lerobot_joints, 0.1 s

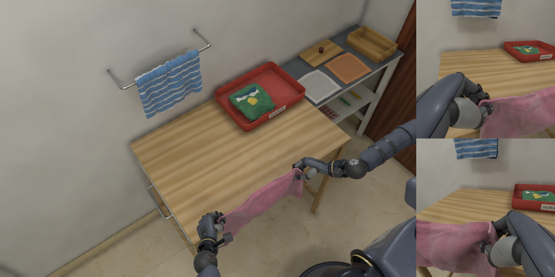R joints 77 41 -103 127 7 -49 128, 469 26 932, 11 68 -73, 98 5 20, 0, tips 18 52 119, 22 63 127, 4 56 124, -13 53 122, -28 55 110. L joints 111 97 -129 112 128 -21 -6, 471 349 940, 15 -66 -73, -99 -5 -15, 0, tips 19 -49 121, 21 -59 126, 4 -51 123, -13 -50 122, -27 -52 109. Torso joints 668. Base. Camera 49 549 2099, 53 -24 -81, -50 -86 -8
{"right_j1.pos": 77.2, "right_j2.pos": 40.8, "right_j3.pos": -102.5, "right_j4.pos": 127.1, "right_j5.pos": 6.9, "right_j6.pos": -49.2, "right_j7.pos": 127.6, "right_grip.pos": 0, "right_thumb_x.pos": 18.2, "right_thumb_y.pos": 52.2, "right_thumb_z.pos": 119.2, "right_index_x.pos": 22.4, "right_index_y.pos": 62.6, "right_index_z.pos": 126.9, "right_middle_x.pos": 4.2, "right_middle_y.pos": 55.9, "right_middle_z.pos": 123.7, "right_ring_x.pos": -12.8, "right_ring_y.pos": 52.7, "right_ring_z.pos": 122.0, "right_little_x.pos": -27.6, "right_little_y.pos": 54.6, "right_little_z.pos": 109.6, "left_j1.pos": 110.6, "left_j2.pos": 97.0, "left_j3.pos": -129.1, "left_j4.pos": 112.1, "left_j5.pos": 128.3, "left_j6.pos": -21.2, "left_j7.pos": -5.6, "left_grip.pos": 0, "left_thumb_x.pos": 19.4, "left_thumb_y.pos": -49.1, "left_thumb_z.pos": 120.8, "left_index_x.pos": 21.0, "left_index_y.pos": -58.9, "left_index_z.pos": 126.2, "left_middle_x.pos": 4.4, "left_middle_y.pos": -51.4, "left_middle_z.pos": 123.0, "left_ring_x.pos": -12.6, "left_ring_y.pos": -50.2, "left_ring_z.pos": 121.8, "left_little_x.pos": -27.3, "left_little_y.pos": -52.4, "left_little_z.pos": 109.4, "t1.pos": 667.6, "forward.pos": 0.0, "left.pos": 0.0, "turn_left.pos": 0.0}

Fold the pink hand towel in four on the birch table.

{"right_j1.pos": 77.7, "right_j2.pos": 39.0, "right_j3.pos": -103.3, "right_j4.pos": 120.0, "right_j5.pos": 12.1, "right_j6.pos": -43.3, "right_j7.pos": 126.2, "right_grip.pos": 0, "right_thumb_x.pos": 21.2, "right_thumb_y.pos": 78.4, "right_thumb_z.pos": 101.9, "right_index_x.pos": 19.2, "right_index_y.pos": 32.5, "right_index_z.pos": 113.6, "right_middle_x.pos": 4.8, "right_middle_y.pos": 47.9, "right_middle_z.pos": 119.6, "right_ring_x.pos": -12.8, "right_ring_y.pos": 52.6, "right_ring_z.pos": 122.0, "right_little_x.pos": -27.6, "right_little_y.pos": 54.6, "right_little_z.pos": 109.6, "left_j1.pos": 108.6, "left_j2.pos": 88.3, "left_j3.pos": -131.1, "left_j4.pos": 105.0, "left_j5.pos": 139.1, "left_j6.pos": -19.5, "left_j7.pos": -11.7, "left_grip.pos": 0, "left_thumb_x.pos": 21.0, "left_thumb_y.pos": -78.6, "left_thumb_z.pos": 100.9, "left_index_x.pos": 18.9, "left_index_y.pos": -32.4, "left_index_z.pos": 113.7, "left_middle_x.pos": 4.9, "left_middle_y.pos": -43.7, "left_middle_z.pos": 119.1, "left_ring_x.pos": -12.6, "left_ring_y.pos": -50.6, "left_ring_z.pos": 121.8, "left_little_x.pos": -27.2, "left_little_y.pos": -52.4, "left_little_z.pos": 109.4, "t1.pos": 667.9, "forward.pos": -0.1, "left.pos": 0.0, "turn_left.pos": 0.0}
